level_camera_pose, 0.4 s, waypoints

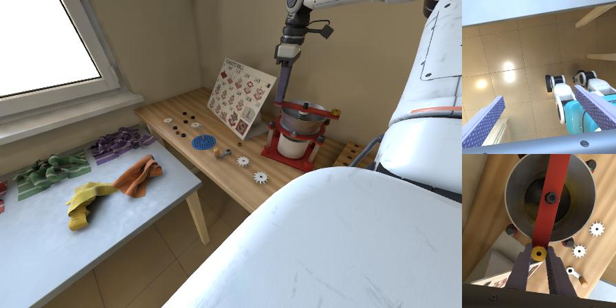R 184 238 566, 0 100 0, -47 0 -88, 25. L -323 159 -146, 0 100 0, 70 0 72, 128. Base. Head -46 43. Camera 467, 0 68 73, 100 0 0
R546559392500600500453500412025 L419540213500600500570500572128 B500500500 E500500

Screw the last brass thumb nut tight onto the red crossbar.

R546559392500600500452500412035 L419540214
